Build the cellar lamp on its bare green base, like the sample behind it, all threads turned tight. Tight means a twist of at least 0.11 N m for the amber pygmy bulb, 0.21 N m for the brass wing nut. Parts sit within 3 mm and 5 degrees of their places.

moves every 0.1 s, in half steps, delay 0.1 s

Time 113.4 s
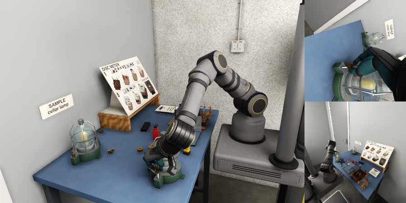C519 R500615400515593533409500542002t513528605i514549606m506537556e555536436

R501508502
R501508502
R501506502
R501504502
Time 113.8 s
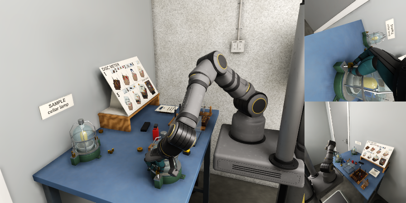C519 R501616400515593532409500542002t513528605i514549606m506537556e555536436

R501504502
R499506503
R499508503
R499508503
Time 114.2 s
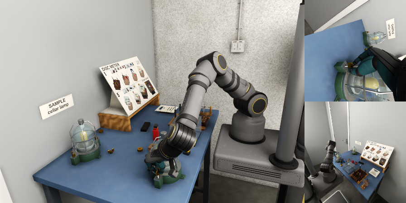C519 R501618400515593533409500542002t513528605i514549606m506537556e554537436

R501510502
R501510502
R501512502
R501510502
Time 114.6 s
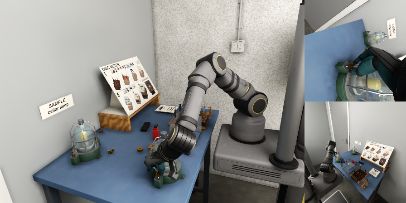C519 R501619400515593533409500542002t513528605i514549606m506537556e554537436

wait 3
Rt501505498i500496499
Rt500502500i500499500
Rt500499500i500501500
Rt500498500i500501500
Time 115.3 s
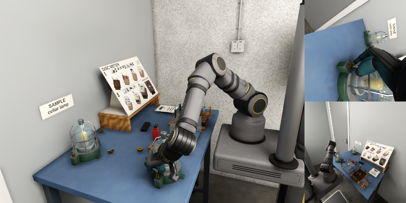C519 R501620400515593533409500542004t512527605i513550606m506537556e554538435

Rt500498500i500502500
Rt501497500i500502500
Rt501495500i500506500m500500501
Rt501491500i500510500m500499503
Rt500489500i500513500
